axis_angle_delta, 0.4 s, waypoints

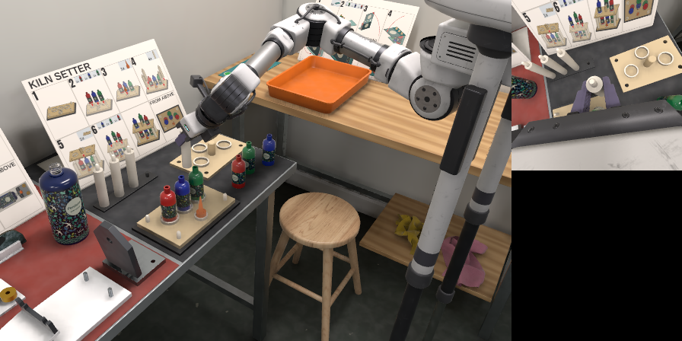R 677 380 961, 67 5 -74, 6 -100 -1, 23. Camera -136 999 1564, 56 -60 -57, -72 -69 3

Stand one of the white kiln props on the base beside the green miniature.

position: -1.8 -0.6 -2.9; rotation: -0.20 0.00 -0.98 2.6; gripper: 0.0
